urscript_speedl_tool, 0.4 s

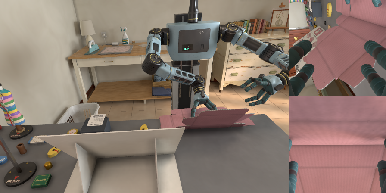R 291 544 760, 1 55 -83, 100 0 1, 112, tips 19 -67 131, 19 67 131, -19 66 131, -19 -66 131. L 447 386 683, -90 44 -4, 44 90 1, 66, tips 18 42 131, 19 -41 131, -19 -42 131, -19 42 131. Base. Camera 1332, -3 47 88, 100 6 0

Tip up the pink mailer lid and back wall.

speedl(in_tool([-0.010, -0.013, -0.075, 0.00, 0.00, 0.00]), a=5) # right
rq_move(49) # right
set_thumb([-0.012, 0.023, -0.001]) # right
set_index([0.000, 0.001, -0.010]) # right
set_middle([0.000, -0.030, 0.000]) # right
set_ring([0.000, 0.029, 0.001]) # right
speedl(in_tool([0.023, 0.018, 0.049, -0.40, 0.02, 0.00]), a=5) # left
rq_move(83) # left
set_thumb([0.000, 0.009, 0.000]) # left
set_index([0.000, -0.010, 0.000]) # left
set_middle([0.000, -0.009, 0.000]) # left
set_ring([0.000, 0.009, 0.000]) # left
set_base([0.000, 0.000, 0.000])
